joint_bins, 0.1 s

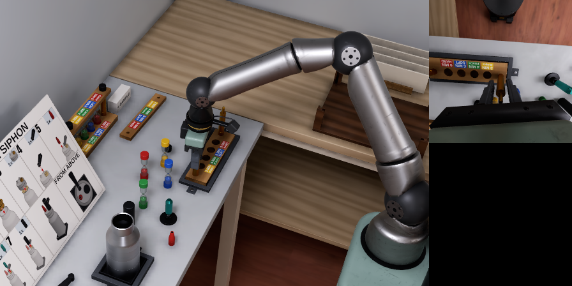R joints 29 36 44 94 -28 61 -166, 579 15 72, 0 0 -100, -15 99 0, 27. Torso joints 481. Camera 126 1301 1354, 23 -71 -67, -93 -37 8

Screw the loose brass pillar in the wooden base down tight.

128 128 128 128 128 128 128 1 128
